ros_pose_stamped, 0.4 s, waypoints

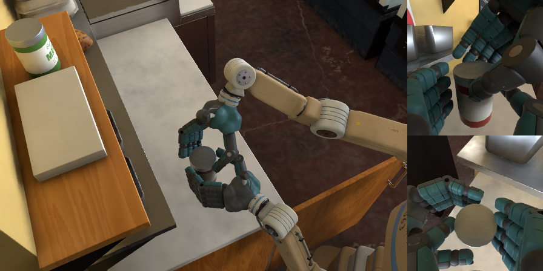R 734 23 1217, 18 62 -76, 96 -28 0, 72, tips 0 -50 180, 43 48 184, 14 48 184, -14 48 184, -43 48 184. L 718 37 1179, 92 -39 -10, -39 -92 0, 97, tips 0 63 180, 43 -60 184, 14 -60 184, -14 -60 184, -43 -60 184. Camera 496 554 2164, 23 -52 -82, -94 -35 -4
right_pose: {position: {x: 0.7341, y: 0.0231, z: 1.2165}, orientation: {x: -0.751, y: -0.563, z: -0.278, w: 0.207}}
right_gripper: {position: 0.0720}
right_thumb: {thumb_x: 0.0000, thumb_y: -0.0499, thumb_z: 0.1799}
right_index: {index_x: 0.0427, index_y: 0.0479, index_z: 0.1836}
right_middle: {middle_x: 0.0142, middle_y: 0.0479, middle_z: 0.1836}
right_ring: {ring_x: -0.0142, ring_y: 0.0480, ring_z: 0.1836}
right_little: {little_x: -0.0427, little_y: 0.0479, little_z: 0.1836}
left_pose: {position: {x: 0.7185, y: 0.0368, z: 1.1787}, orientation: {x: 0.727, y: -0.149, z: 0.657, w: 0.134}}
left_gripper: {position: 0.0968}
left_thumb: {thumb_x: 0.0000, thumb_y: 0.0628, thumb_z: 0.1802}
left_index: {index_x: 0.0427, index_y: -0.0598, index_z: 0.1838}
left_middle: {middle_x: 0.0142, middle_y: -0.0598, middle_z: 0.1838}
left_ring: {ring_x: -0.0142, ring_y: -0.0598, ring_z: 0.1838}
left_little: {little_x: -0.0427, little_y: -0.0598, little_z: 0.1838}

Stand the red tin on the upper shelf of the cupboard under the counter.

right_pose: {position: {x: 0.7359, y: 0.0103, z: 1.2163}, orientation: {x: -0.753, y: -0.559, z: -0.280, w: 0.207}}
right_gripper: {position: 0.0570}
right_thumb: {thumb_x: 0.0000, thumb_y: -0.0248, thumb_z: 0.1750}
right_index: {index_x: 0.0427, index_y: 0.0359, index_z: 0.1825}
right_middle: {middle_x: 0.0142, middle_y: 0.0350, middle_z: 0.1816}
right_ring: {ring_x: -0.0142, ring_y: 0.0349, ring_z: 0.1815}
right_little: {little_x: -0.0427, little_y: 0.0358, little_z: 0.1825}
left_pose: {position: {x: 0.6579, y: 0.0626, z: 1.1911}, orientation: {x: 0.726, y: -0.149, z: 0.657, w: 0.134}}
left_gripper: {position: 0.1059}
left_thumb: {thumb_x: 0.0000, thumb_y: 0.0682, thumb_z: 0.1802}
left_index: {index_x: 0.0427, index_y: -0.0653, index_z: 0.1838}
left_middle: {middle_x: 0.0142, middle_y: -0.0653, middle_z: 0.1838}
left_ring: {ring_x: -0.0142, ring_y: -0.0653, ring_z: 0.1838}
left_little: {little_x: -0.0427, little_y: -0.0653, little_z: 0.1838}
